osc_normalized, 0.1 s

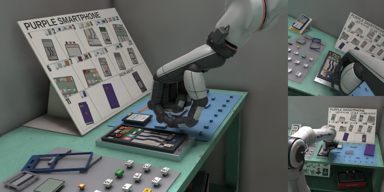R 569 13 800, 3 18 -98, 100 -9 2, 0, tips 25 58 154, 27 74 156, 9 61 102, -14 57 91, -30 56 82. Base. Camera 281 654 1098, 47 -83 -30, -88 -47 -5

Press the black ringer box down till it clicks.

[0.000, 0.000, 0.000, 0.000, 0.000, 0.000, 1.00, -0.006, -0.025, 0.011, -0.004, 0.026, 0.015, 0.001, 0.004, -0.017, 0.000, 0.000, -0.014, 0.003, 0.003, -0.014, 0.000, 0.000, 0.000]
